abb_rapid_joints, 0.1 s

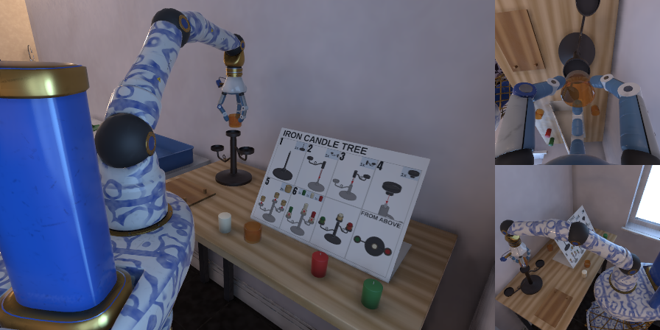R joints 0 44 -26 61 17 77 48, 634 -149 254, 0 0 -100, 34 -94 0, 45, tips 0 -29 147, 26 15 146, -27 15 146. Torso joints 584. Base. Camera -481 -322 511, 92 10 -37, 11 -99 1
MoveAbsJ [-0.2,44.2,-25.6,61.2,17.2,77.1,47.9], vmax, fine, tool0;
g_MoveTo 44.6;
Set_thumb [0.0,-29.4,146.5];
Set_index [26.5,15.4,146.0];
Set_middle [-26.8,15.4,146.2];
Set_torso [584.1];
Set_base [0.0,0.0,0.0];

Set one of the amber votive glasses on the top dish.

MoveAbsJ [-0.6,44.4,-25.4,60.9,17.3,77.3,48.4], vmax, fine, tool0;
g_MoveTo 30.2;
Set_thumb [0.0,-20.9,143.9];
Set_index [16.1,9.7,142.3];
Set_middle [-16.7,8.7,142.3];
